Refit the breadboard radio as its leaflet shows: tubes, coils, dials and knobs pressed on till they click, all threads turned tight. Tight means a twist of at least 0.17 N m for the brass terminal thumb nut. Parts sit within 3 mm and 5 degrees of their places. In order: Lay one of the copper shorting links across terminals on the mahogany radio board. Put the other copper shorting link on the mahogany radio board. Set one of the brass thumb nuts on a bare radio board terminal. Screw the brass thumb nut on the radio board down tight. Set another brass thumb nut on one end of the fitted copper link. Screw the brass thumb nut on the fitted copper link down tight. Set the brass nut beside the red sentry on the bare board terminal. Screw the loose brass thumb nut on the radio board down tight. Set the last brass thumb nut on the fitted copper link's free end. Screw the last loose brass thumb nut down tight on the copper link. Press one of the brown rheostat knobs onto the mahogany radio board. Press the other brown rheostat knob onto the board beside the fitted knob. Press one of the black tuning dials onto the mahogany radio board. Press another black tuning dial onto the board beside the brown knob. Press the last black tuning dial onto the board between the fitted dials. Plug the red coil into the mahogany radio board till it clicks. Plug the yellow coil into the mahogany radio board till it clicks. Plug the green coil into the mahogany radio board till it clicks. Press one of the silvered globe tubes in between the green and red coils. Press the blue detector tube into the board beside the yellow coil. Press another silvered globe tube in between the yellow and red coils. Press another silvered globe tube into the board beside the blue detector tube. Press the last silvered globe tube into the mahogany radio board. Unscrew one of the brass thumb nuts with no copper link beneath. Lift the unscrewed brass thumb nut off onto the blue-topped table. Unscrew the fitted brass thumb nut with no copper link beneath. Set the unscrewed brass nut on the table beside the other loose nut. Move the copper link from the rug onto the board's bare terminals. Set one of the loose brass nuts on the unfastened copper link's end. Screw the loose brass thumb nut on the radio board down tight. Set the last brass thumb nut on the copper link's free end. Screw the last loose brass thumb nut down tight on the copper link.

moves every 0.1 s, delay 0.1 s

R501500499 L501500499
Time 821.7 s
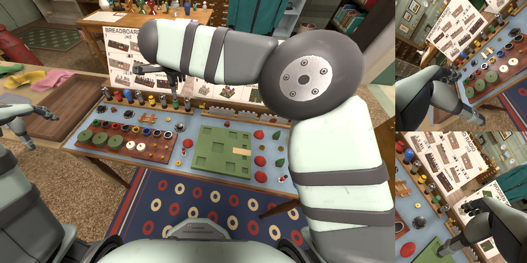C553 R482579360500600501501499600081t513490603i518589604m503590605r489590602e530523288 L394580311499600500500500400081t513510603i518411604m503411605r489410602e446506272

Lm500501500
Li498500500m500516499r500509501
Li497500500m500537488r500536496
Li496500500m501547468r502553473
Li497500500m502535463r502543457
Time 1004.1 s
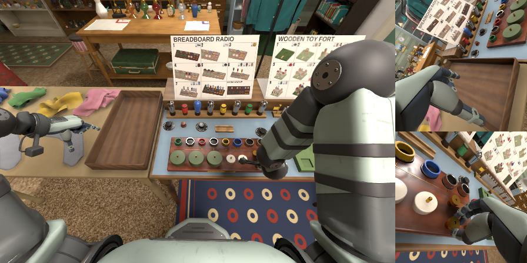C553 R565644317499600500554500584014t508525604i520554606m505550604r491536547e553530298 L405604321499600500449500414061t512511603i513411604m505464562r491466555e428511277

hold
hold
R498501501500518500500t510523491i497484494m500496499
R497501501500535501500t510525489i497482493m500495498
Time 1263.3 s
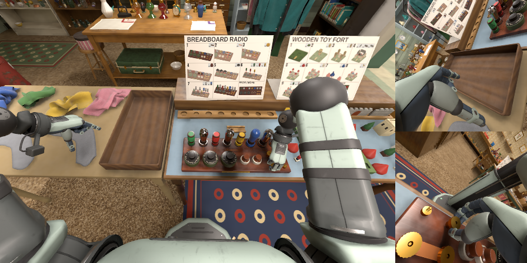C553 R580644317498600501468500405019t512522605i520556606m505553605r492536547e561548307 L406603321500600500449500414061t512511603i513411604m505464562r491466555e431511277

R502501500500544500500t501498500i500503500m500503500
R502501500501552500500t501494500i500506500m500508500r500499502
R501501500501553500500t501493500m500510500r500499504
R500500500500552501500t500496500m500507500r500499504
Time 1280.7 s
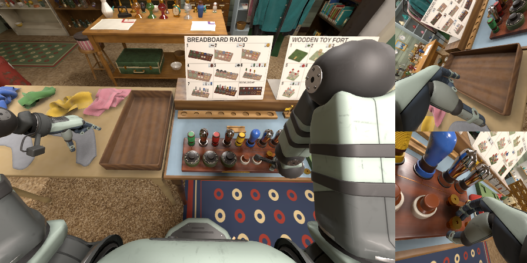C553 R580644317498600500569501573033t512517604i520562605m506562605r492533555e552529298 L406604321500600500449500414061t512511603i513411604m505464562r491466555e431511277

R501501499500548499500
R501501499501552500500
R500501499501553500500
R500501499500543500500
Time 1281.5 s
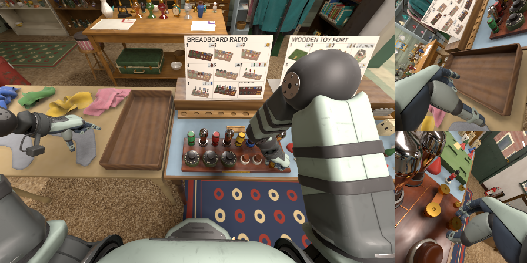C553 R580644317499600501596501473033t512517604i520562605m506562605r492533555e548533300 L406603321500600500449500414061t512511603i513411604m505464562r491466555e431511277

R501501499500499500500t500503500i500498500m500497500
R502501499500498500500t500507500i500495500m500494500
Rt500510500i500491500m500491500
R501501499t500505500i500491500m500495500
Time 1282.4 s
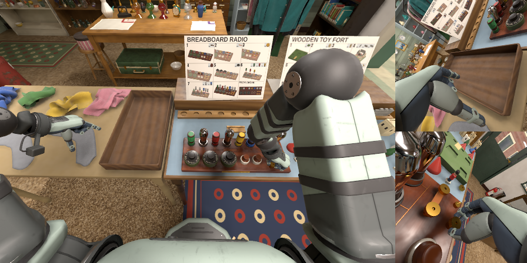C553 R580644317499600501597502475019t512523604i520555606m506554605r492534554e548532300 L406603321500600500449500414061t512511603i513411604m505464562r491466555e431511277

R502501499500459500500t502519494i499490497m499491496r500500498
R502501500501449500500m500492497r500500498
R502500500501447500500r500500498
R502500500501453500500r500500498
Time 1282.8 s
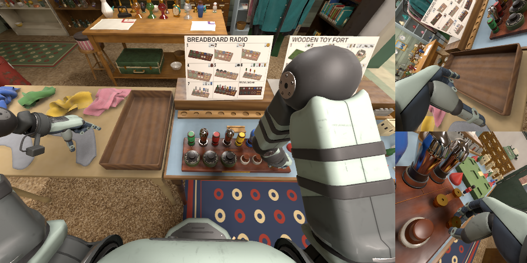C553 R580644317498600501594501534017t513525604i520555605m505553604r492534551e545531298 L406603321500600500449500414061t512511603i513411604m505464562r491466555e431511277

R501501500501458499500e529494499
R501501500500462500500t501517494r500500498
R501501500500466500500t501512497i499492498m500495499
R501501500500469500500r500501498
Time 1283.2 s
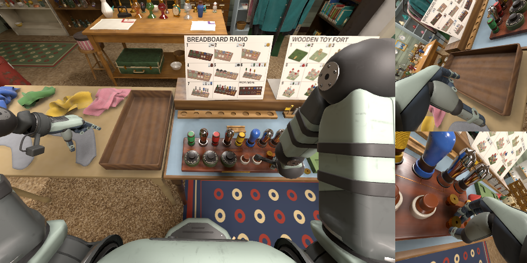C553 R580644317498600501559500581017t512525604i520555605m505553605r492534549e559528297 L406603321500600500449500414061t512511603i513411604m505464562r491466555e431511277

R501501500500470500500m500495498e554496482
R501501500500470500500i498492498e543499483
R500501500500468500500e531503488
R500501500501467500500t501513496r499501499e520505493
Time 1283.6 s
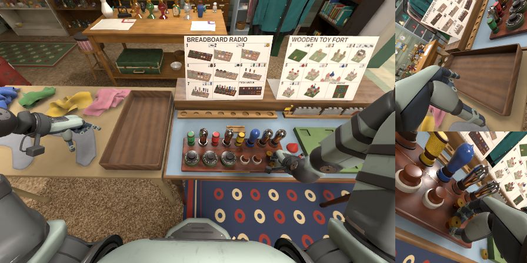C553 R580644317499600501521499598017t512524605i520555605m505553605r492535548e582527291 L406603321500600500449500414061t512511603i513411604m505464562r491466555e431511277

R500500500501464500500
R499501500501457500500e520506492
R499501500501450500500
R500501500500446500500t502514496r500501500
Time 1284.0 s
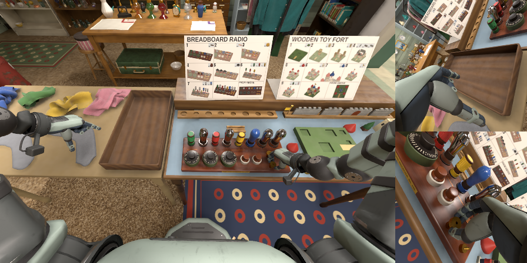C553 R580644318499600502464498593017t512524604i520555605m505553605r491536547e592530287 L406603321500600500449500414061t512511603i513411604m505464562r491466555e431511277

R500501500500446500500t502516495i499492497m500494497e494510512
R499501500500447500500t502518494i499491497m500493497
R499501499500447499500t502519494i499490497
R499501499500446500500t502517495i499491498m500495499
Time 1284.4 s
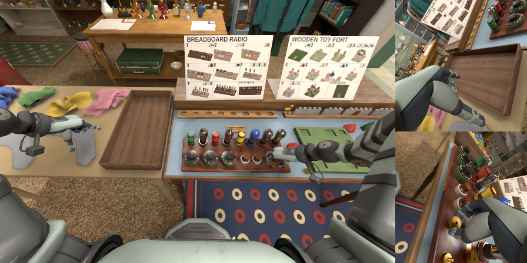C553 R580644318499600502409498541017t512524604i520555605m505552604r491537547e592535290 L406603321500600500449500414061t512511603i513411604m505464562r491466555e431511277

R500501498500446500500t502519494i499490497m500494498
R500501498500447500500
R500501498499447499500t502515496i498492498m500495498
R500501498499447499500t502513496i498493498m500496498
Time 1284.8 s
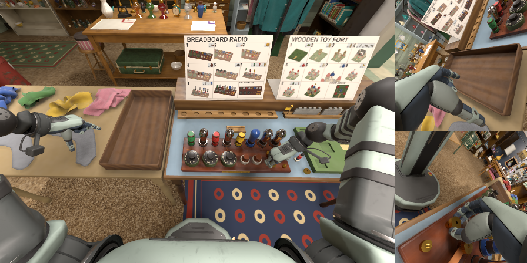C553 R580644318498600502407499464017t512524604i520555605m505553605r491537547e585542298 L406603321500600500449500414061t512511603i513411604m505464562r491466555e431511277

R500501498500447499500
R501501498500448499500
R501501498500453500500
R501501498500472500500
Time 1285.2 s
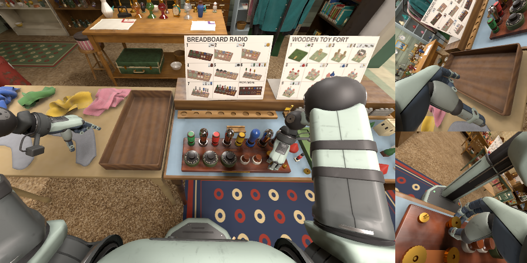C553 R580644318499600502458501409017t512524604i519555605m505553605r491537547e567548306 L406603321500600500449500414061t512511603i513411604m505464562r491466555e431511277

hold
Rt501515495i499492497
Rt501517495i499491497m500495498
Rt501512497i500494498m500496499
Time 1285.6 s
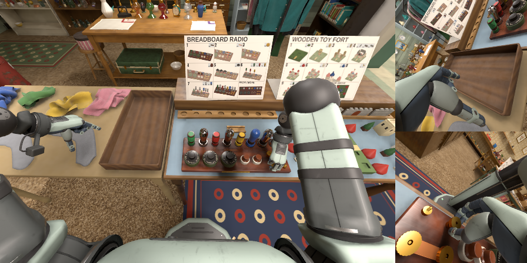C553 R580644317498600502473501404017t512524604i519555605m505553605r491537547e558550308 L406603321500600500449500414061t512511603i513411604m505464562r491466555e431511277

R501501499500502500500t501503500i500499500m500499500
R502501499500504500500t501499500i500501500m500501500
R502501499500507500500
R501501500500515500500t501500500i499501500m500501500
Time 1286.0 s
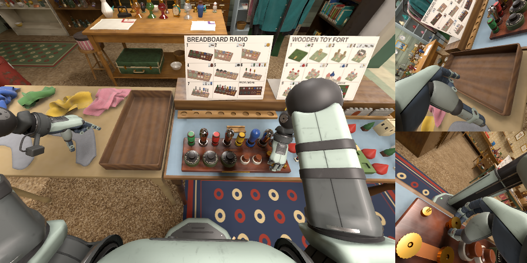C553 R580644317499600501469501405020t512522605i520556605m505554605r491537547e559549308 L406603321500600500449500414061t512511603i513411604m505464562r491466555e431511277

R501501500500532500500t501500500i500502500m500501500
R502501500500545500500t501497500i500504500m500504500
R502501500500552501500t501494499i500506500m500507500r500499503
R501500500501552501500t500495500r501498505
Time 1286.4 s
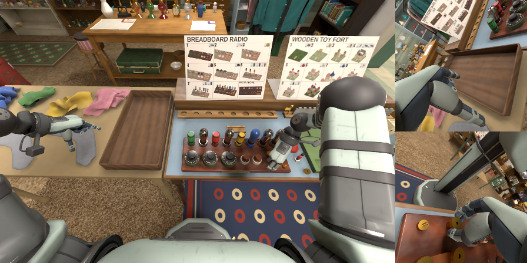C553 R580644318499600501427500432025t513520605i520559605m505557605r491537547e573547305 L406603321500600500449500414061t512511603i513411604m505464562r491466555e431511277

R501500500501552501500i500502500m500504500r501498505
R501500499500552500500r500499505
R501501499500552501500t500501500r500499504
R502501499500552501500t500501500
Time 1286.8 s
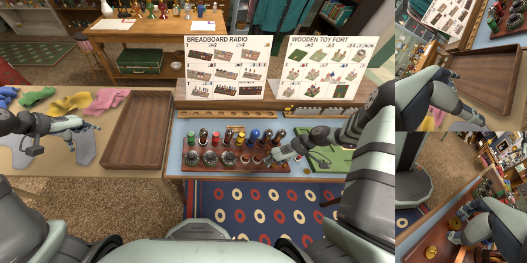C553 R580643318499600501400499501034t513516605i519562605m505562605r492534553e587540297 L406603321500600500449500414061t512511603i513411604m505464562r491466555e431511277

R502501499500552500500
R502501499500552500500
R501501499501552500500
R502501499501552500500
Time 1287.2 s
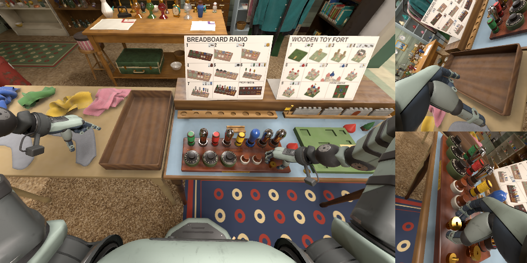C553 R580644318499600501429498571033t513516605i519562605m505562605r492534555e593533289 L406603321500600500449500414061t512511603i513411604m505464562r491466555e431511277

R502500499500551500500
R501500499500549500500
R501501499501542500500e468491513
R501502498500535500500e470492511
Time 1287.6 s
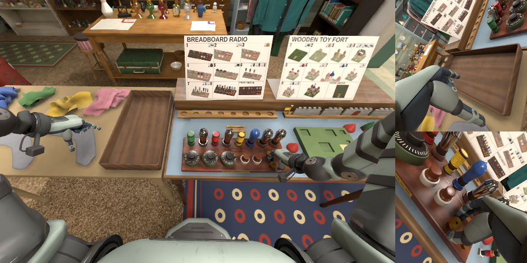C553 R580643317499600501501499600033t513517605i519562605m505562605r492534555e586529290 L406603321500600500449500414061t512511603i513411604m505464562r491466555e431511277

R502501499500531500500e467492510
R502500500500530500500e456494513
R501501499500529500500
R501501499500529500500
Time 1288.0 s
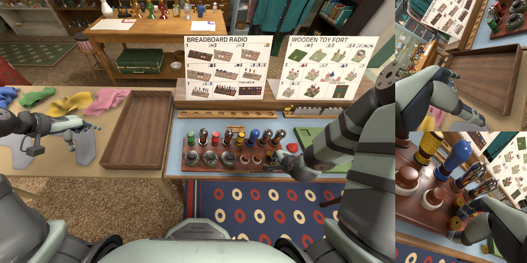C553 R580644317498600501538500593033t513517605i519562605m505562605r492534555e576527293 L406603321499600500449500414061t512511603i513411604m505464562r491466555e431511277

R501501499500530499500
R502500499501535499500
R502501499501540500500
R501501499500545500500e478503499
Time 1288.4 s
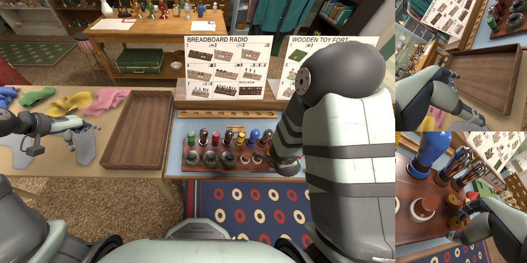C553 R580644317499600501575500566033t513517605i519562605m505562605r492534555e551530298 L406604321500600500449500414061t512511603i513411604m505464562r491466555e431511277

R501501499500550500500
R501501500501553500500
R500501500500553500500
R499501499500539501500
